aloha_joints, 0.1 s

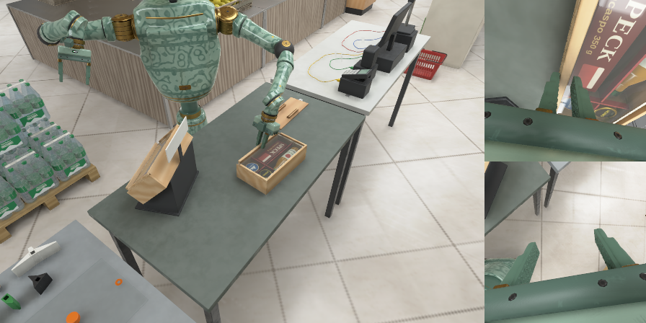R joints 96 83 -68 130 -145 122 -17, 391 -404 415, 46 -21 -86, 21 -92 34, 80. L joints 67 54 -87 80 105 -62 -10, 517 318 94, 20 -28 -94, 76 65 -3, 18. Torso joints 457. Base. Camera 1613 90 1020, -73 9 -68, 14 99 -2
[1.175, 0.944, -1.515, 1.404, 1.839, -1.081, -0.174, 0.16, 1.681, 1.451, -1.191, 2.271, -2.525, 2.136, -0.288, 0.72, 0.457, 0.000, 0.000, 0.000]

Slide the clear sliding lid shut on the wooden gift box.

[1.170, 0.948, -1.512, 1.407, 1.832, -1.070, -0.180, 0.28, 1.681, 1.451, -1.191, 2.271, -2.525, 2.137, -0.288, 0.72, 0.457, 0.000, 0.000, 0.000]
